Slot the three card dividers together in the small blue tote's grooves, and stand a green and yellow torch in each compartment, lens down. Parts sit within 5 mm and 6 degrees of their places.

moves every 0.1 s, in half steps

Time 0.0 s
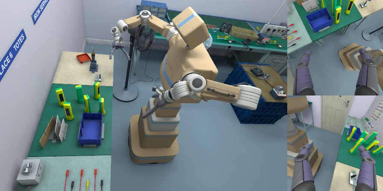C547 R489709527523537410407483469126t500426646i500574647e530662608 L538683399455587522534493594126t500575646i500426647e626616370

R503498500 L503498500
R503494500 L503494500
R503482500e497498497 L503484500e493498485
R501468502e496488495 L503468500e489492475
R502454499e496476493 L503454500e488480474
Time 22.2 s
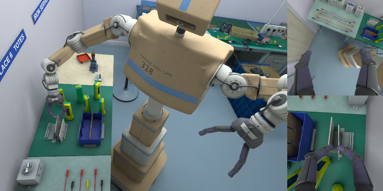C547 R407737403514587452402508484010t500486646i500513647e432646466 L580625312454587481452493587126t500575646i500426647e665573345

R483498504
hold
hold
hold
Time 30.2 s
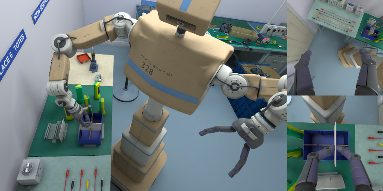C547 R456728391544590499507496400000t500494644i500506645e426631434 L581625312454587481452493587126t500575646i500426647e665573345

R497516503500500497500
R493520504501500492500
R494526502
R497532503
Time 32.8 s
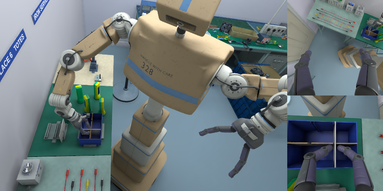C547 R455747390549587500507496400012t500485645i500514646e436643424 L581625312454587481452493587126t500575646i500426647e665573345

R496478501
R491460502499502498500
R487454506499516498500
R485460507500530500500
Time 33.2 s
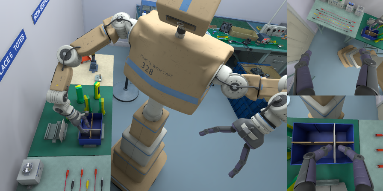C547 R454741390549587497503496400015t500484646i500515646e432639429 L581625312454587481452493587126t500575646i500426647e665573345

R481472509500536500500
R478482508499536498500
R475490508499538498500
R475496508497538500500
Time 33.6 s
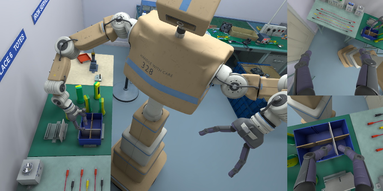C547 R449737391547587485477495403015t500484646i500515647e427638441 L581625312454587481452493587126t500575646i500426647e665573345

R471498509498540501500
R468498512498538501500e494496545
R465498512497538500500e494494542
R465500512497538500500
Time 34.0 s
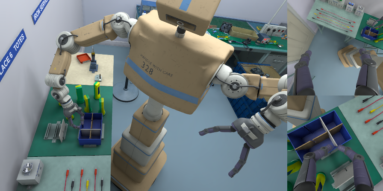C547 R443737392541587473454494411015t500484646i500515647e426637451 L581625312454587481452493587126t500575646i500426647e665573345

R467500510497540500500
R467498510498540501500
R467498510498540501500
R465498509498538501500
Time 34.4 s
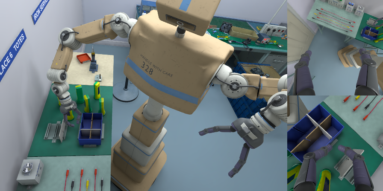C547 R435737394530587461429493430015t500484646i500515647e426637460 L580625312454587481452493587126t500575646i500426647e665573345

R465498509497538500500
R465498509498538501500
R467500510498540501500
R468500509498540501500
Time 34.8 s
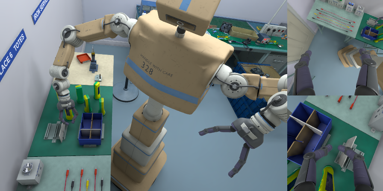C547 R428737395520587455414493449015t500484646i500515647e427637466 L580625312454587481452493587126t500575646i500426647e665573345

R468498509498538501500
R468498509498538501500
R467498508497538500500
R470498508497536500500
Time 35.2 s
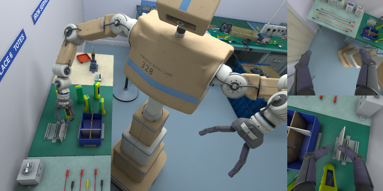C547 R420738397505586450403492478015t500484646i500515647e428637471 L580625312454587481452493587126t500575646i500426647e665573345

R477498507498530501500
R486498505498520501500
R493498504
R497498503500502500500
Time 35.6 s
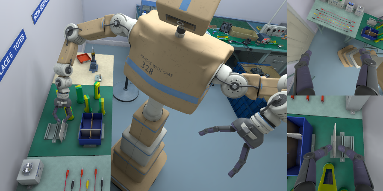C547 R416738398497586449401492493015t500484646i500515647e429638472 L580625312454587481452493587126t500575646i500426647e665573345

hold
R503498500
hold
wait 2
R502508496
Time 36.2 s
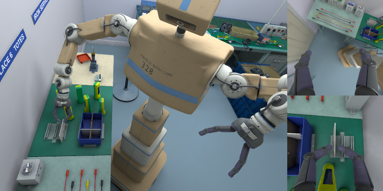C547 R416738398497586449401492493015t500484646i500515647e429638472 L580625312454587481452493587126t500575646i500426647e665573345

R501520489500500497500
R501526489
R501524492
R503522495e503514479
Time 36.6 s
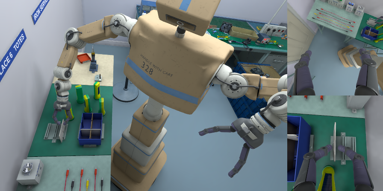C547 R416743395498586449400494493015t500484646i500515647e430642468 L580625312454587481452493587126t500575646i500426647e665573345

R502518496t500504500i500495500
R500510497
R500504500t500504500i500495500
Rt500504500i500495500
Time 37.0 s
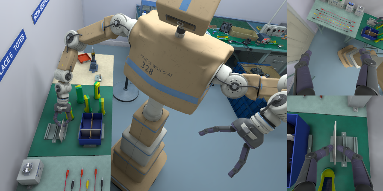C547 R416746395498586449400493493007t500488646i500511647e430643466 L580625312454587481452493587126t500575646i500426647e665573345

Rt500504500i500495500
Rt500504500i500495500
Rt500504500i500495500
Rt500504498i500492496
